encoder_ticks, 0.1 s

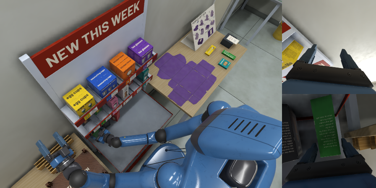R joints -49 38 51 -54 -42 62, 655 261 811, 89 20 -40, -22 98 0, 79. L joints 42 47 117 51 -66 -56, 603 474 1324, 97 -8 23, -10 74 67, 79. Torso joints 538. Base. Camera 191 387 2160, 28 -40 -87, -74 -67 7
1490,2486,2627,1430,1569,2757,79,2526,2577,3384,2627,1296,1413,79,538,0,0,2048

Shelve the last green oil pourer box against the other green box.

1499,2525,2544,1394,1601,2805,79,2526,2577,3384,2628,1296,1412,79,538,0,0,2048
